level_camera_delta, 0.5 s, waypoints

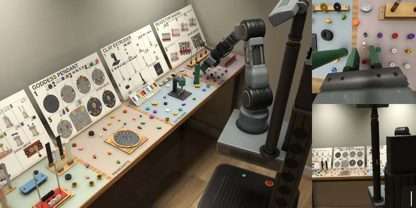R 276 1031 1916, -52 82 24, 42 0 91, 28. Base. Camera 1879, 0 56 83, 100 0 0

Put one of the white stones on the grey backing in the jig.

R463523519501515499500 B500500500
